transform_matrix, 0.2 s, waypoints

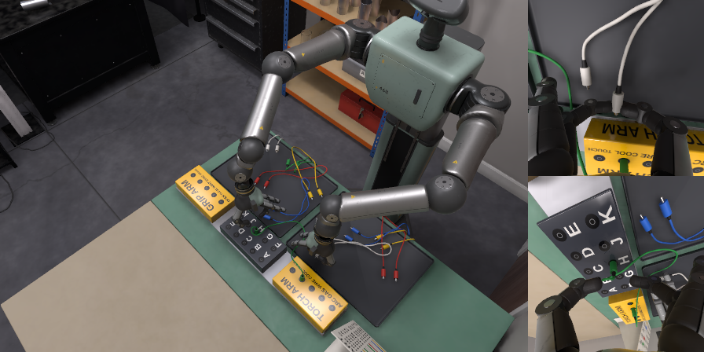R 697 -97 108, 2 24 -97, -96 26 5, 36, tips 0 -28 129, 23 103 129, 0 26 131, -23 101 131. L 610 115 31, 1 -5 -100, -3 100 -5, 7, tips 0 14 126, 23 -88 141, 0 -10 130, -23 -88 140. Base. Camera 1116 421 1271, -39 -44 -81, -73 68 -1
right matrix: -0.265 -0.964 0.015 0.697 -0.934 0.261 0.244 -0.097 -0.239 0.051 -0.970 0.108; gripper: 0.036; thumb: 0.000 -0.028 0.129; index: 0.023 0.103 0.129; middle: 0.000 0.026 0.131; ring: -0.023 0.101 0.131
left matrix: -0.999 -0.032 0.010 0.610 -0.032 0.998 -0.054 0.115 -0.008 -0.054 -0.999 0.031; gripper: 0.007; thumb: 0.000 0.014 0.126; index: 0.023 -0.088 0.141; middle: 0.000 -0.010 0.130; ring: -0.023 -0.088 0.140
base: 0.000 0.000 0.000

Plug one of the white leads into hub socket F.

right matrix: -0.266 -0.964 0.011 0.694 -0.934 0.260 0.245 -0.107 -0.239 0.055 -0.969 0.156; gripper: 0.035; thumb: 0.000 -0.027 0.129; ring: -0.023 0.103 0.128
left matrix: -1.000 -0.026 0.006 0.610 -0.026 0.998 -0.054 0.115 -0.005 -0.054 -0.999 0.047; gripper: 0.000; thumb: 0.000 0.000 0.118; index: 0.023 -0.085 0.142; middle: 0.000 0.016 0.110; ring: -0.023 -0.082 0.143
base: 0.001 0.000 0.000
